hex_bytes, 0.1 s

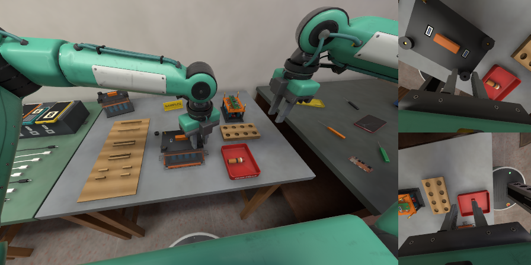R 239 252 332, 0 100 0, 15 0 -99, 31. L 1 339 294, 0 100 1, 87 0 49, 29. Base. Head -8 45. Camera 456, 0 71 71, 100 0 0

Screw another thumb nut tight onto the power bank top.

800800800800800800B7A8008008007FE7FB560BB6800800800800800
